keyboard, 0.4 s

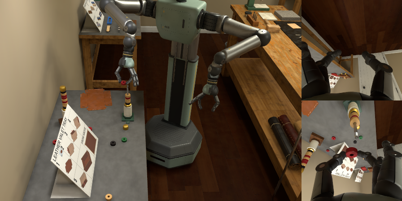R -125 997 1565, -13 91 -39, 95 1 -30, 26, tips 0 -23 144, 23 81 144, 0 21 146, -23 77 145. L 378 1109 1472, -11 92 -38, 95 -1 -30, 53, tips 0 36 145, 23 -102 129, 0 -35 147, -23 -102 129. Base. Camera 1291, 2 59 81, 100 -4 0

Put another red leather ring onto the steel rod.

R> d23 r7 w19 x15 index 0 -2 1
